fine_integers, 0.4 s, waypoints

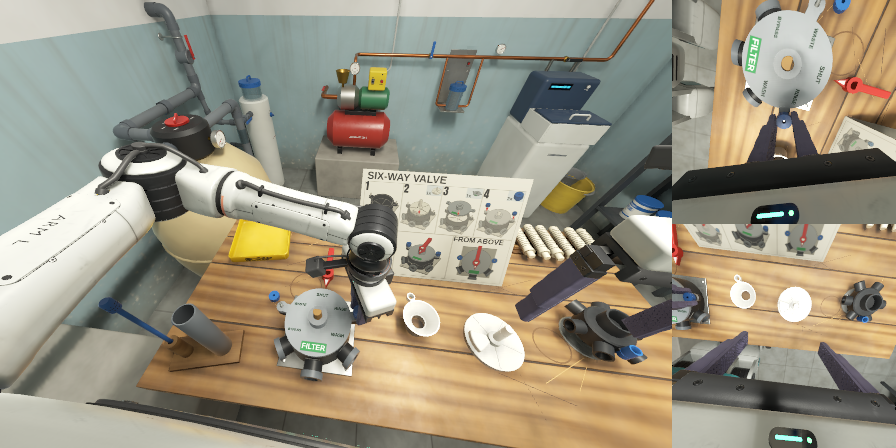R 320 -299 279, 0 0 -100, 0 -100 0, 128. L 356 -7 103, 0 0 -100, 90 43 0, 26. Base. Head 9 46. Camera 149 13 588, 69 11 -72, 16 -99 0
31974,-29944,27942,-31412,2,-6,12800,35634,-652,10335,-16708,-26599,9,2562,0,0,0,1561,8042

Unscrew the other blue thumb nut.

31970,-29922,27949,-31412,2,-4,12800,35635,-638,10311,-4983,-31016,13,1406,-6,22,1,1564,8042
